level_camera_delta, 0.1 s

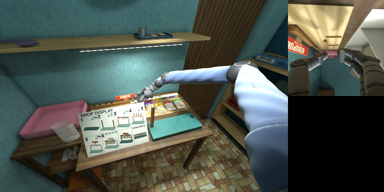R -85 609 699, -79 55 -28, 28 -8 -96, 50, tips 0 -37 176, 15 35 178, -15 36 178. Base. Head -11 37. Camera 752, 0 61 79, 100 0 0

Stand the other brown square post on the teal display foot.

R438505495508501473500t500500500i500500500m500500500 B500500500
